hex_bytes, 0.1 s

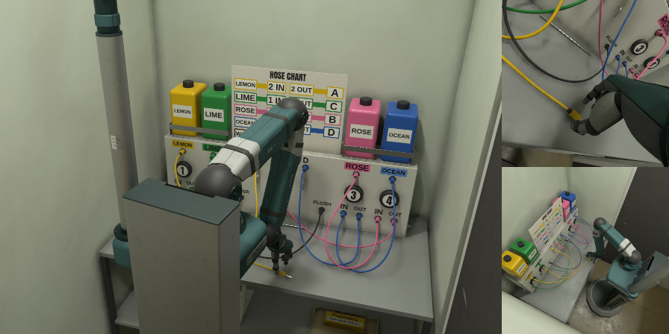R 114 1032 1308, 1 100 0, 57 0 82, 26, tips 15 18 124, 15 76 126, 6 43 74. Base. Camera 1072, 0 45 89, 100 -1 0

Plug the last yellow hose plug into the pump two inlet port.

8037FF80A800800800BD98018208007FF7DB801800800800800800800
